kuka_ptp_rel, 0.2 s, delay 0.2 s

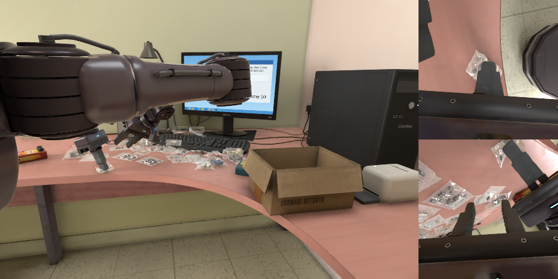R joints 95 58 -102 91 -38 29 101, 600 -160 85, 27 72 -64, -64 63 43, 40. L joints 101 0 -112 66 -57 28 -117, 537 -105 17, -5 -30 -95, -99 17 0, 0. Torso joints 541. Camera -236 -384 321, 96 -10 -26, -10 -99 1

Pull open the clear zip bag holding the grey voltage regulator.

L: PTP_REL {A1 0.01, A2 -0.24, A3 -0.86, A4 -2.03, A5 0.05, A6 1.37, A7 -1.44}
L: GRIP(0.3)
